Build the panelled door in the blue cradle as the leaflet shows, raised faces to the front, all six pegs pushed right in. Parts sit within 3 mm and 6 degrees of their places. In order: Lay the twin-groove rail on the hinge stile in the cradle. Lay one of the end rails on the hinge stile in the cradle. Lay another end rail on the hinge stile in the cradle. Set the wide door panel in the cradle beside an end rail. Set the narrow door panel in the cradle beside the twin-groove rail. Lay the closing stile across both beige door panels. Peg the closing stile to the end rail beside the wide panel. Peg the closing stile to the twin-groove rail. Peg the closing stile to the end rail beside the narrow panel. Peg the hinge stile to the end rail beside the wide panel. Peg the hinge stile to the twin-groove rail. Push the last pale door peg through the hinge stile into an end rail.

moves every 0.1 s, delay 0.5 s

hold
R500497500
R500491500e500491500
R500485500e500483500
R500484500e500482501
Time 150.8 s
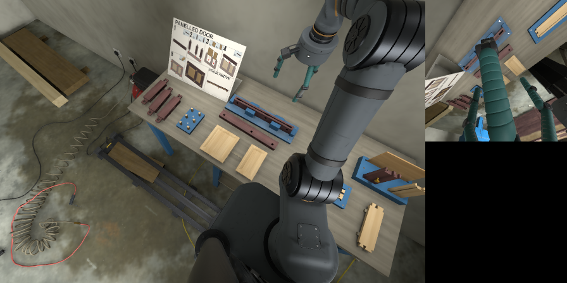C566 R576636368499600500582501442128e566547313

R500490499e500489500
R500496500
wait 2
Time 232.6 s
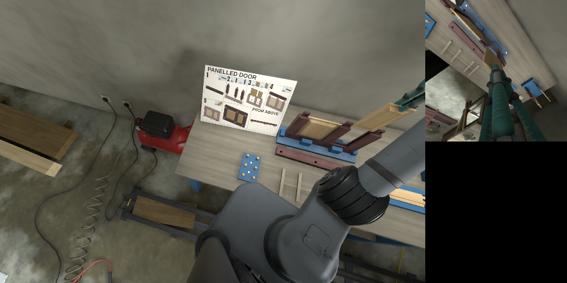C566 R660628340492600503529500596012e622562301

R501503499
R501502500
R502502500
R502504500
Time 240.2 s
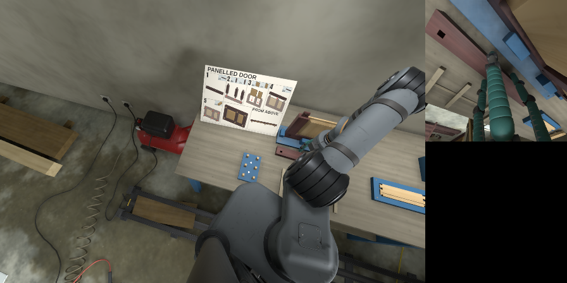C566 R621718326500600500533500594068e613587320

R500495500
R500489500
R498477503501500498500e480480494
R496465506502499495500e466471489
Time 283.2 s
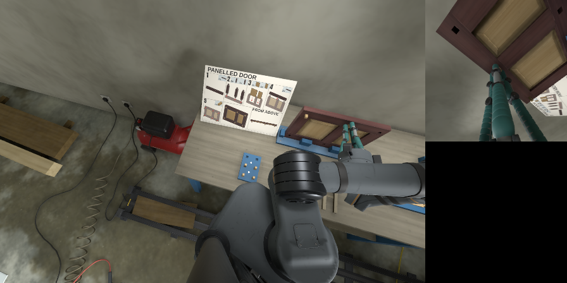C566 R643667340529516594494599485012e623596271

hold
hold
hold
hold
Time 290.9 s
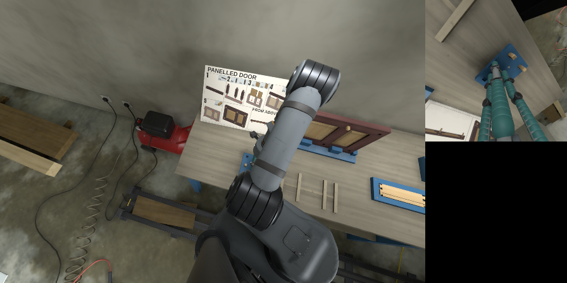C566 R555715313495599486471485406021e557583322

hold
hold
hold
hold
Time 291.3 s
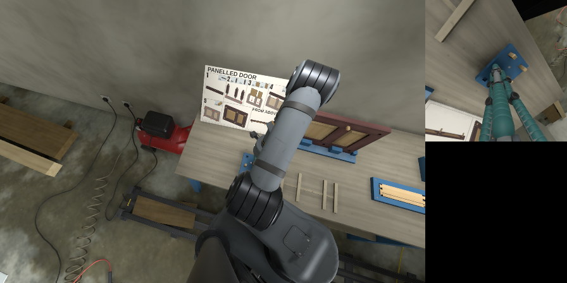C566 R555714313496599486471485406012e557583322

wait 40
R500499500
R500496500
R500492500
R501488500
R507484501502500500500
R517481502504501500500
R532480502508501501500
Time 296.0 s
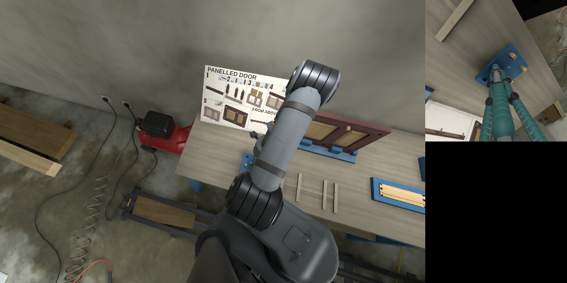C566 R555714313496599486471485406012e556582322

R546480503512502501500
R556480504516502500500
R561480505519502498500
R562481505522502496500
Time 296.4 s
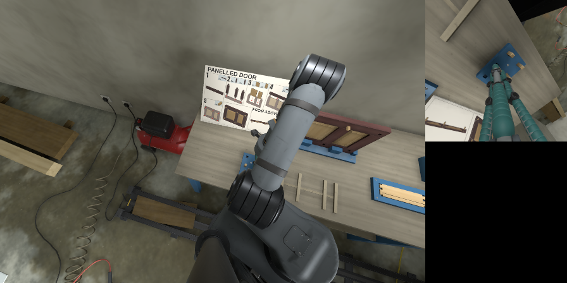C566 R557708313496599488471488405012e559575318

R563481505524502494500e541497448
R567479505527502493500e544502445
R569478505530502492500e549510443
R569478505531502491500e547518444
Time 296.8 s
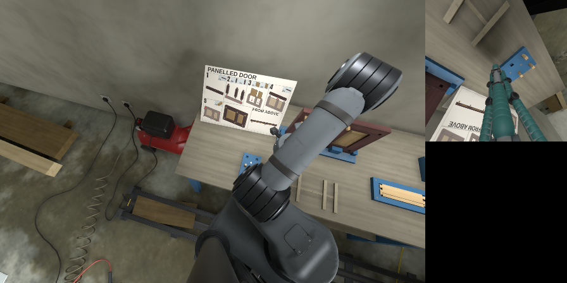C566 R577699315496600509468507405012e579566303

R567478504530501490500e544528448
R564477503529501490500e540532455
R563477503529502489500
R563478503528502488500
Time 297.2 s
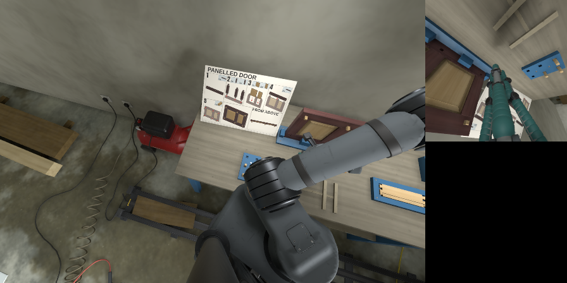C566 R606690317506590544468543416012e598567281

R561478503526502488500
R557479503524503489500
R550480503520503490500
R536486503515502493500
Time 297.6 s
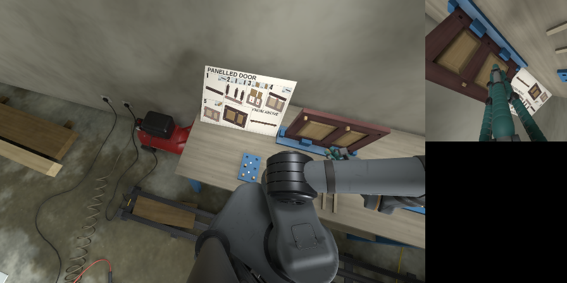C566 R634680318517562577476578442012e616579262

R522492503509502495500
R511496503505502497500
R503499502
Re496501503
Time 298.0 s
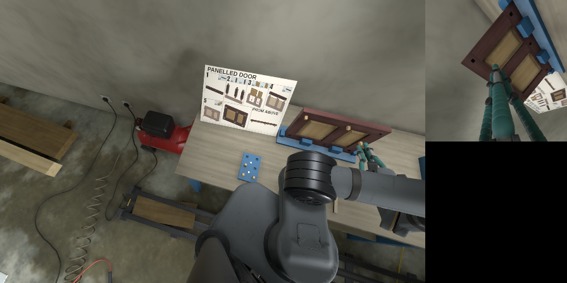C566 R660670319526527593490596475012e629595254

hold
hold
hold
hold
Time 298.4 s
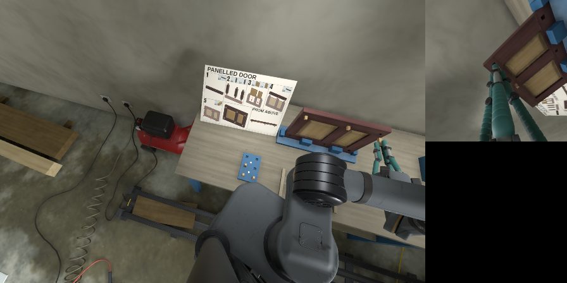C566 R669667320529514595496599486012e633600254

hold
hold
hold
hold
hold
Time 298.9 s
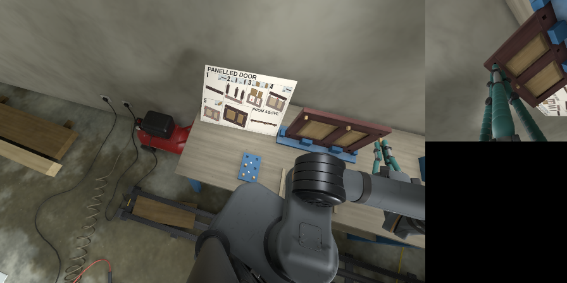C566 R669667320529514595496599486012e632600254

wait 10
R500500501
R501499501499500501500
R501499503
R501498504498499500500
R501498505498500500500
R501499505498500501500
R501500505
R502500505
R503500505
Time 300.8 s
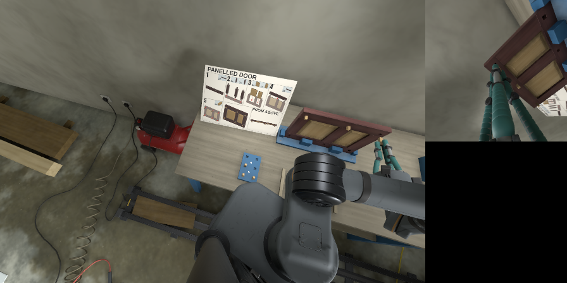C566 R669667321529515594495599485012e632599256

R502500506
R502500506
R501500505
R501500505
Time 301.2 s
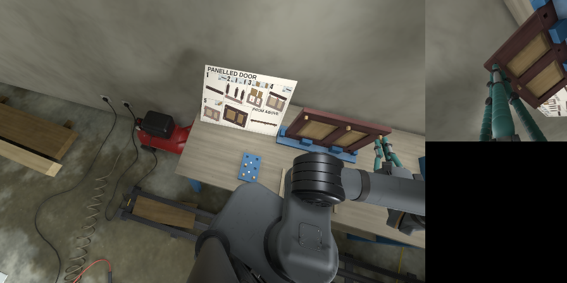C566 R669666323529518594495598483012e632597258

R502500505
R502499506
R502499506
R501500506
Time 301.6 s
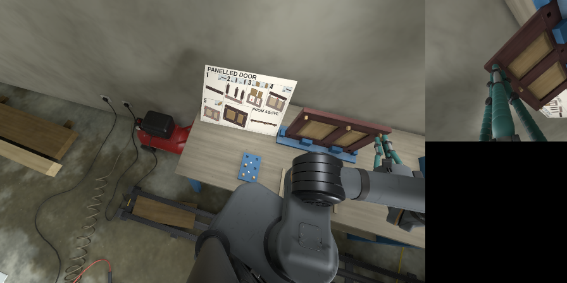C566 R670666325529518594495598483012e632597260

R501500505
R501500505e497501506
R502500506e496501506
R502500505
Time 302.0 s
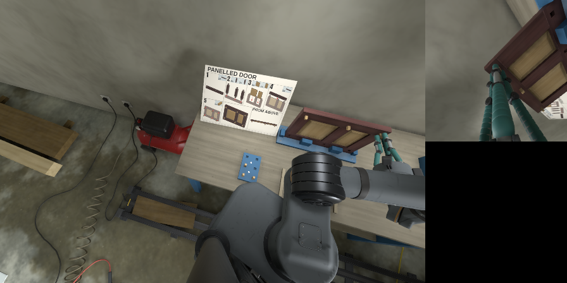C566 R671666328529518594495598483012e632597262

R501500505
R501500504
R501500503
R501500503
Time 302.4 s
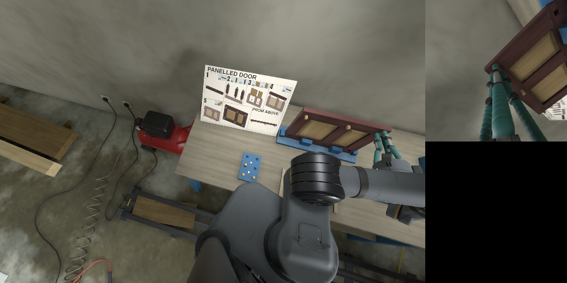C566 R671666330529518594495598483012e632598263

hold
hold
hold
hold
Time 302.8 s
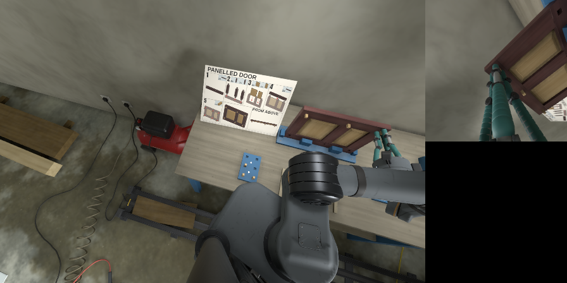C566 R672666332529518594495598483012e632598265

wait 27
R500500501
R500500500
R499500498
R498500495
R498500494
R499500496500500500511
hold
hold
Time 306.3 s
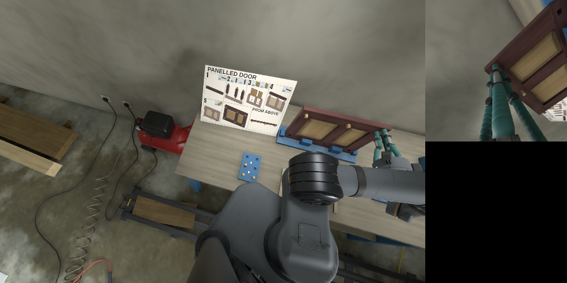C566 R672666331529518594495598483012e632598264

hold
R500500499
R499500498
R498500495500500500504
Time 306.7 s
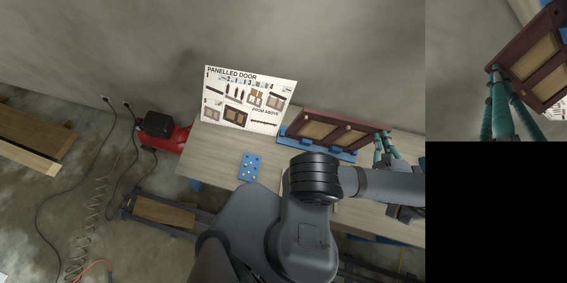C566 R671666330529518594495598483017e632598263

R495500490499500500500
R490502486497499501500
R478506486493498503500
R465511488489496506500
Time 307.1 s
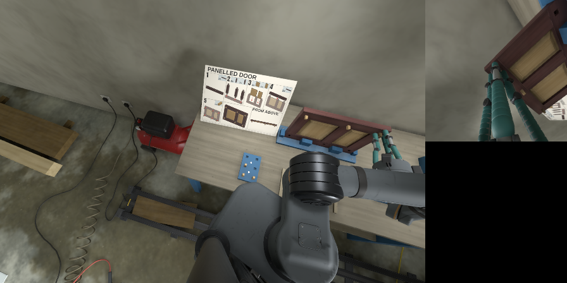C566 R671666329529518594495598483023e632598263

R452515495483494509500
R444519500478494510500e472461515
R439521503476494510500e466460524
R438520502475494511500e466462529
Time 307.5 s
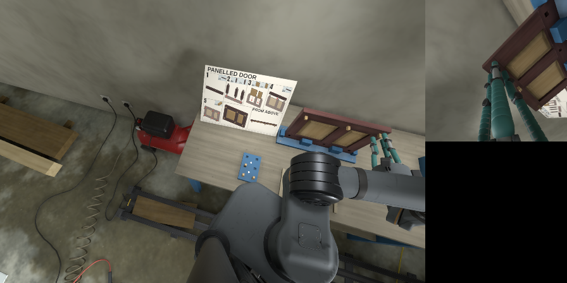C566 R666668324528523593493597478027e630594259

R438520500474494511500
R439520499473495510500
R439519499473496509500
R438519498474496508500
